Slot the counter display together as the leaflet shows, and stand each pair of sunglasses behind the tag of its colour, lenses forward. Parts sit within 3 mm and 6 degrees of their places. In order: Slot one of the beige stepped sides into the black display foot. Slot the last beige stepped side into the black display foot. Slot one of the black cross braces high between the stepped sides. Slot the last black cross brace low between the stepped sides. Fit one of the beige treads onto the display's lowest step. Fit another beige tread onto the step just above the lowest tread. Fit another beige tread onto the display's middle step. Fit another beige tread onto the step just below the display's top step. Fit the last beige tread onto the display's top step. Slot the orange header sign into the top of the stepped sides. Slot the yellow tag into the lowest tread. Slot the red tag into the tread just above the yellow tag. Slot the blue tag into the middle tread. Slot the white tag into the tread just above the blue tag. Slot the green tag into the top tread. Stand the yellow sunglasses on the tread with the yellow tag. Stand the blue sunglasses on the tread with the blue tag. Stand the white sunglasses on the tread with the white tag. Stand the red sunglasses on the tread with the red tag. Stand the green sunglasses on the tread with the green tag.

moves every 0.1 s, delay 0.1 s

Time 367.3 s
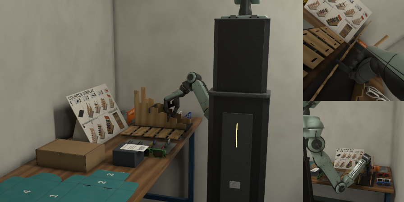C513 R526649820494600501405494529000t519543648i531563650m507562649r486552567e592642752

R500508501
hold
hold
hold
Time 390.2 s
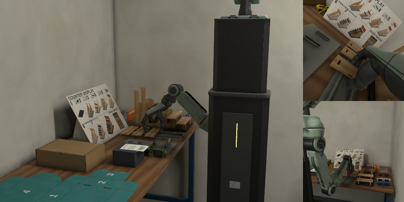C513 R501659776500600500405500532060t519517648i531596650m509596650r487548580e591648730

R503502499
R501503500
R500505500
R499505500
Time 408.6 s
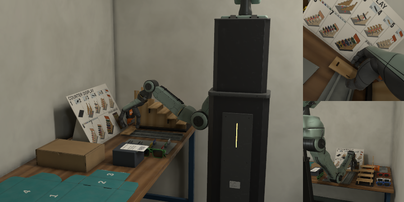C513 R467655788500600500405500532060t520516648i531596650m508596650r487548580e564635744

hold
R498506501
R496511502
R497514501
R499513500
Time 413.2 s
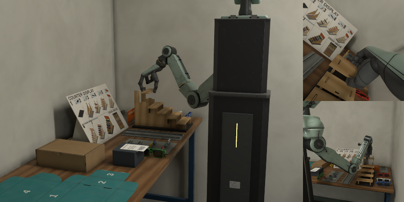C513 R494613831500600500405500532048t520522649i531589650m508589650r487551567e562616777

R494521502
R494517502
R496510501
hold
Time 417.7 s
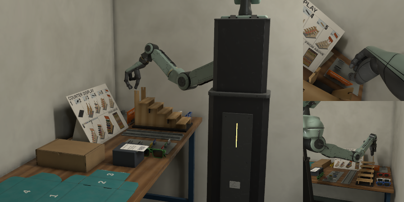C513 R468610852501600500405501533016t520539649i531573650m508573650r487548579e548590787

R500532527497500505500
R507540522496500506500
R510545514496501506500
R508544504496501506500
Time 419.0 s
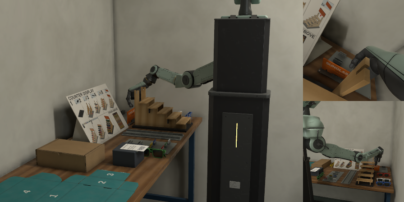C513 R469642862488599490406492533016t520539649i531574650m508574650r487548580e555590793

R501513500
R501516500
R501515500499500500500
R500508500
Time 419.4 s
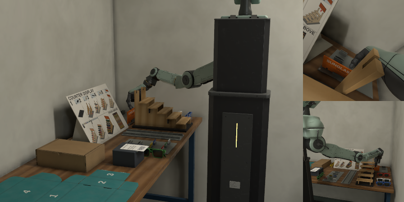C513 R469648862488599489406492533016t520539649i531574650m508574650r487548580e555589793

R500502500
hold
Rt500502500i500498500m500498500
Rt500505500i500495500m500494500
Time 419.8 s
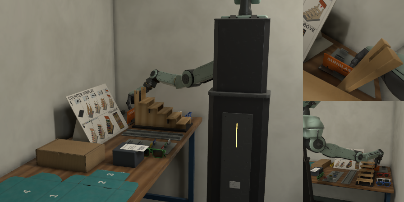C513 R469649862488599489406493533016t520539649i531574650m508574650r487548580e555589793

Ri500495500
Rt500505500i500495500m500494500
Rt500505500i500495500m500494500
Ri500495500m500494500
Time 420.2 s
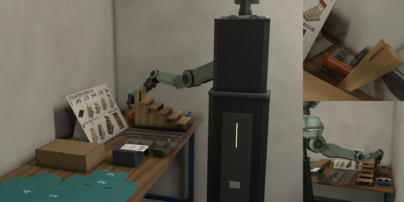C513 R469649862488599489406493533004t520544649i531568650m508567650r487548580e555589793

Rt499500500i500494500m500499500
Rt501509496i499496498m499496497r500500498
Rt502520492i498493496m499492494r500500496
Rt503527489i497491495m499488493
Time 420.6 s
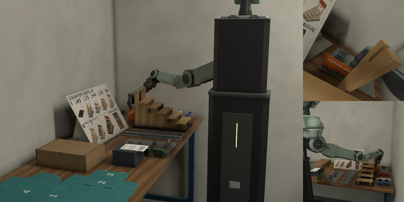C513 R469649862488599489406493533001t520544649i531564651m508565650r487548580e555589793

Rt503525490r500500496
R500498500t503523491i498489496r500500497
R500490500r500500497
R500481500r500501497
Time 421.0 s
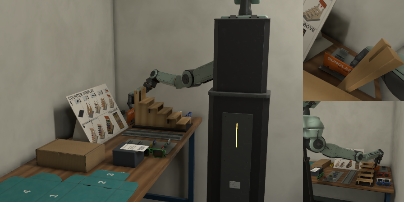C513 R469649862488599489406493533000t520547648i530565650m509564649r487548574e555589793

R501476500
R501472501r500501497
R500463502
R499454503500500500500r500501497
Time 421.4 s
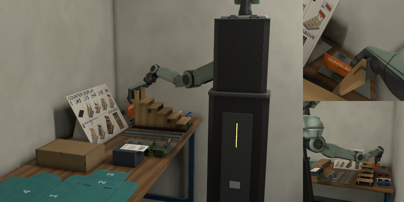C513 R469639863488599489406492533000t520547648i531565650m509564649r487549571e556589793

R499450503
R499448502
R500449498m498489495r500501498
R502450494
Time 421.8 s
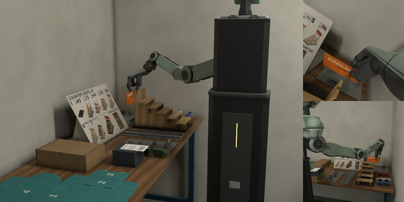C513 R469618864488599489406492533000t520547648i531565650m509564649r487550569e554582796

R504451487
R508455481
R514466477
R519477475
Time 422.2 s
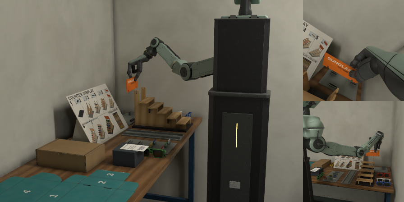C513 R471596859488599490406492533000t520547648i531565650m509564650r487551567e553580796

R521486474
R522492476
R518500480
R511509488
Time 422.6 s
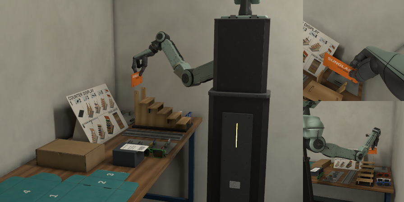C513 R481588847488599490406491533000t520547648i531565650m508564650r487551567e556591793

R505512495
hold
hold
R500500500
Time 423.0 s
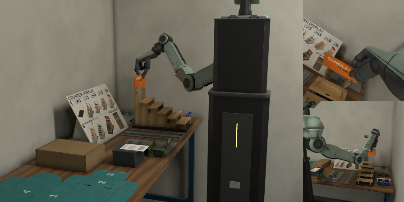C513 R483592845488599489406492533000t520547648i531565650m508564650r487551567e557594792

hold
hold
R501503500500499501500
R501505500499498501500
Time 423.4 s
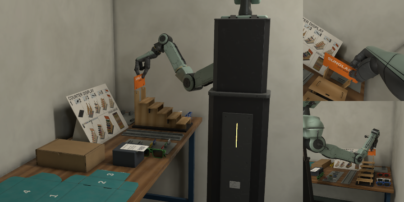C513 R483592844488599489406492532000t520547648i531565650m508564650r487551567e557594792

R501505500499498501500
R501504499
R501504499
R500504500
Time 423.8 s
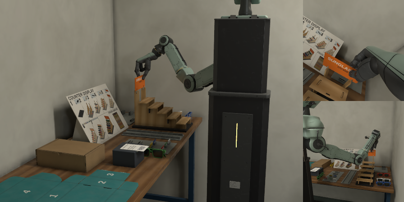C513 R483594844487598488405491531000t520547648i531565650m509564650r487551567e558595792

hold
R500501500
hold
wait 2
R501500501497500501500
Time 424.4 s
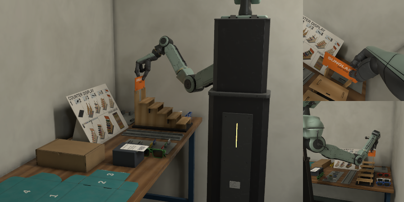C513 R483595844487598488405491531000t520547648i531565650m509564650r487551567e558596791

R502500503495500502500
R501499503
hold
R500499500499500500500
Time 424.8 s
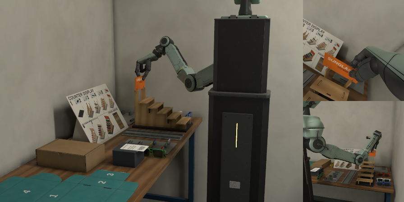C513 R483595845485598483405491531000t520547648i531565650m509564650r487551567e559595793

hold
R501500500
hold
hold
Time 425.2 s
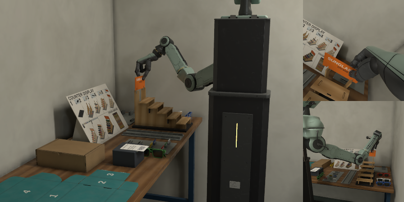C513 R483595845485597483405491531000t520547648i531565650m509564650r487551567e559594793

hold
R500500500501500500500
R501500501501501500500
R501500500501501500500
R500500499502500500500
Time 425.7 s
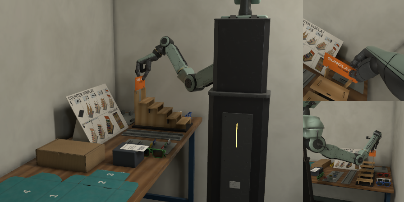C513 R483595845485598484406491532000t520547648i531565650m509564650r487551567e559595793

R499500498503500499500
R499500497504500498500
hold
hold
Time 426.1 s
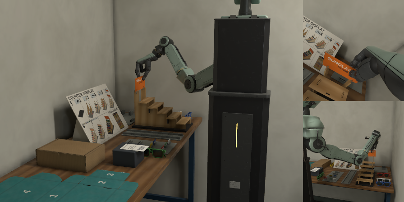C513 R483595845487598488405491531000t520547648i531565650m509564650r487551567e559596791

hold
hold
hold
R500502499
R499503499
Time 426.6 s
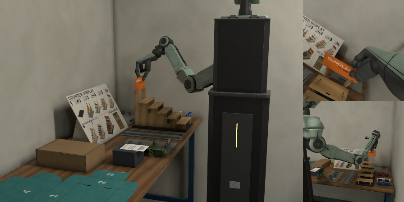C513 R483595845487598488405491531000t520547648i531565650m509564650r487551567e559596791

R499504499
R500504500
R501504500
R501504500
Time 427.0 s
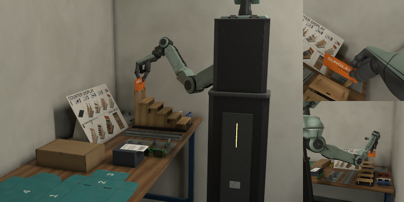C513 R483597844487598488405491531000t520547648i531565650m509564650r487551567e559597791

hold
hold
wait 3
R500500500
R500501500
